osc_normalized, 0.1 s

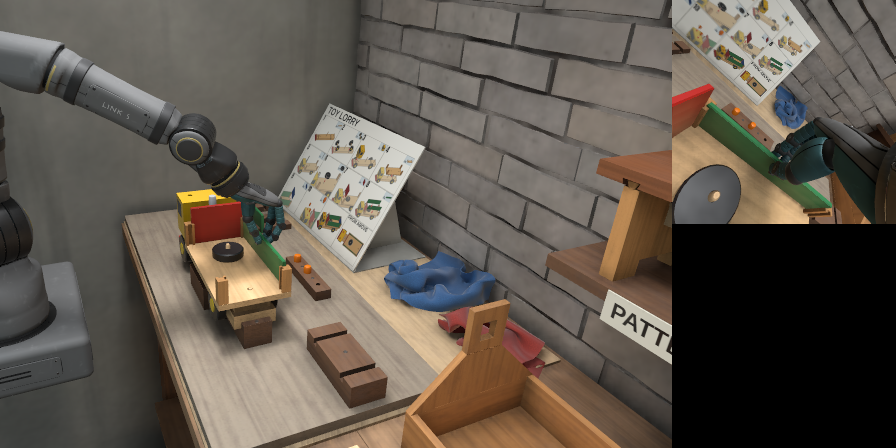R 472 -91 149, 3 -3 -100, 99 -14 4, 1, tips 13 31 105, 21 44 106, 6 46 105. Camera 147 -914 576, 45 79 -41, 88 -47 6

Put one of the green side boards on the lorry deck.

[0.000, -0.002, -0.003, 0.000, 0.000, 0.000, 1.00, 0.000, 0.000, 0.000, 0.000, 0.000, 0.000, 0.000, 0.000, 0.000]
